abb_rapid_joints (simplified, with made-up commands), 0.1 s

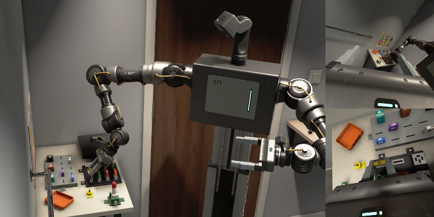R joints 15 85 -77 123 -1 -69 -44, 292 -582 68, 37 -52 -76, -81 -59 1, 30. L joints 51 39 -30 108 -53 24 -99, 524 95 452, 6 -100 -7, -97 -8 23, 110. Torso joints 915. Base. Camera 1714 219 1108, -87 -28 -40, -33 94 5
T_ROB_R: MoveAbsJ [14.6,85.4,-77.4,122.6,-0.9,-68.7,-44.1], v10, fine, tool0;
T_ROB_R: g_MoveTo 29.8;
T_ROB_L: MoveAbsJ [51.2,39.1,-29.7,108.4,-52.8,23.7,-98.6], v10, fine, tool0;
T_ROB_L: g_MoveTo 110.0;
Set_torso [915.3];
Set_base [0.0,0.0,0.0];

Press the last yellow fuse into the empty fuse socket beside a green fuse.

T_ROB_R: MoveAbsJ [14.6,85.4,-77.4,122.6,-0.9,-68.7,-44.0], v10, fine, tool0;
T_ROB_R: g_MoveTo 0.0;
